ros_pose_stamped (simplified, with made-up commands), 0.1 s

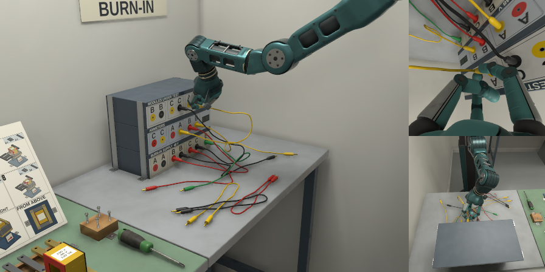R 683 -40 1062, 54 -36 -76, 84 23 49, 19, tips 0 30 106, 11 6 150, -10 6 150. Base. Camera -130 1079 1441, 55 -77 -34, -82 -58 -1
pose: {position: {x: 0.6832, y: -0.0403, z: 1.0619}, orientation: {x: 0.620, y: 0.705, z: 0.048, w: 0.342}}
gripper: {position: 0.0192}
thumb: {thumb_x: 0.0000, thumb_y: 0.0296, thumb_z: 0.1060}
index: {index_x: 0.0106, index_y: 0.0061, index_z: 0.1501}
middle: {middle_x: -0.0103, middle_y: 0.0060, middle_z: 0.1499}
base: {forward: 0.0000, left: 0.0000, turn_left: 0.000}

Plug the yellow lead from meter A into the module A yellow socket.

pose: {position: {x: 0.6862, y: -0.0405, z: 1.0613}, orientation: {x: 0.620, y: 0.705, z: 0.048, w: 0.342}}
thumb: {thumb_x: 0.0000, thumb_y: 0.0295, thumb_z: 0.1061}
index: {index_x: -0.0104, index_y: -0.0059, index_z: 0.1343}
middle: {middle_x: 0.0105, middle_y: -0.0060, middle_z: 0.1342}
base: {forward: -0.0001, left: 0.0000, turn_left: 0.000}
